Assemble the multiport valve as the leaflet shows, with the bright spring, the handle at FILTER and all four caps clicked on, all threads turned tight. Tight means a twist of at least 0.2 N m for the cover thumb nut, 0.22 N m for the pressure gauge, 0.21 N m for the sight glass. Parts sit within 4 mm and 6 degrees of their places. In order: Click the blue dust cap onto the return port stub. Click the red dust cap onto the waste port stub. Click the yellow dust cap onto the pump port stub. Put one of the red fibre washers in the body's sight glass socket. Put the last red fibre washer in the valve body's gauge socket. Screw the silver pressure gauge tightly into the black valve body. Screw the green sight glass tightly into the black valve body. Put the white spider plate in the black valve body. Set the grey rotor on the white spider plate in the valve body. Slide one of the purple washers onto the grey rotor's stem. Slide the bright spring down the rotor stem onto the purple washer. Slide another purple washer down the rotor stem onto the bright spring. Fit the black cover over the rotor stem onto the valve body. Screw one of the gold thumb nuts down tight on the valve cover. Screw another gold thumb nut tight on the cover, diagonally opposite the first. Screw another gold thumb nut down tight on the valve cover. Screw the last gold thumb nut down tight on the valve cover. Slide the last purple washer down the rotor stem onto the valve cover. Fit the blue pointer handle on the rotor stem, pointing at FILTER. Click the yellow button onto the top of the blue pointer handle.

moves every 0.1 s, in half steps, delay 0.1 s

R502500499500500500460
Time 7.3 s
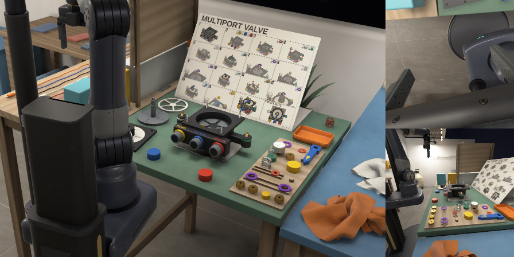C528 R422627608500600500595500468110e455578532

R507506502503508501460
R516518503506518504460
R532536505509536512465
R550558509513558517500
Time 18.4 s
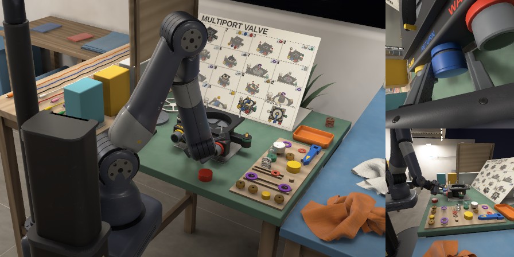C528 R509701601494548587561571465050e498590543

hold
R500496494
R501488480
R503484473
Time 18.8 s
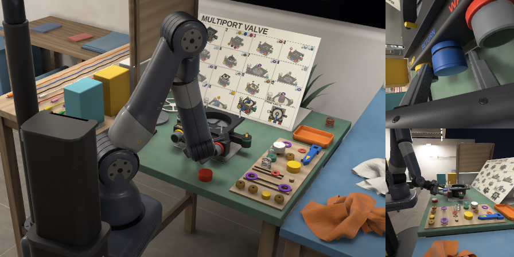C528 R509701600494548588561571465054e498590542

R504484475
R501490485
R500496494
R500500500
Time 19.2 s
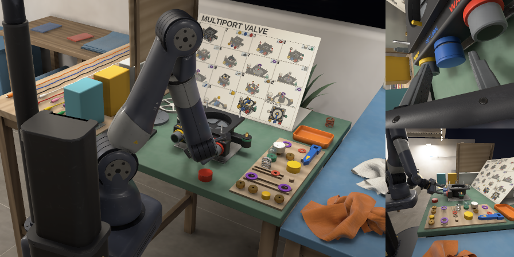C528 R510697594494548588561571465054e496588537

hold
hold
R501500497493502511507
R505500490486506525500
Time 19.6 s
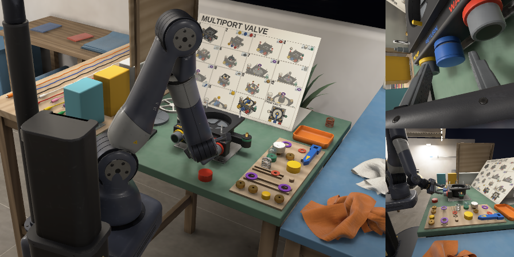C528 R510697594494548587560572465054e496588537

R508500480478510544500
R510500471467516561500
R515500465459522568500
R515500465455524570500
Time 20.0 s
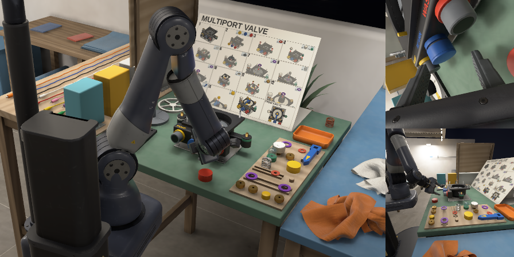C528 R512697588481560578527579446061e492585534

R512500464451526569500
R513500461445528571500
R513500461442530568500
R512504464442530562500
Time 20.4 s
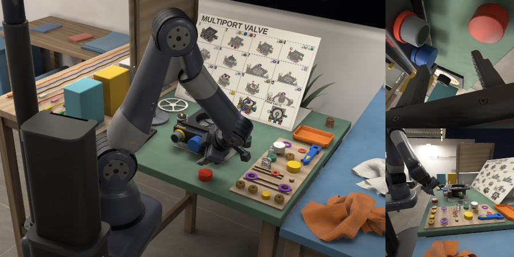C528 R515697579460570559476554419061e493586533

R508510469447528552500
R506514476453522541500
R501516487465516528500
R500516494478510517500
